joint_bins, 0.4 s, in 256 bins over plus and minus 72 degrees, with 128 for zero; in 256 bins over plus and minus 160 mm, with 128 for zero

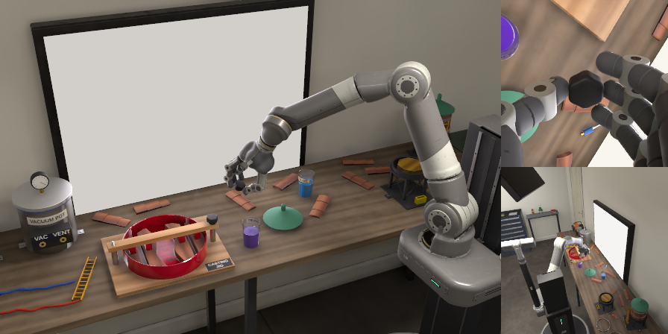R joints 72 22 26 102 -29 37 17, 471 -507 191, 29 -36 -89, 40 -80 45, 32, tips 0 -28 176, 30 19 177, 0 28 178, -30 19 177. Torso joints 680. Base. Camera 1183 958 1226, -39 -77 -51, -89 45 1

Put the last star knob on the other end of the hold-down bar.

128 128 128 128 128 128 128 29 128 127 129 128 128 128 128 129 129 128 128 128 128 215 135 145
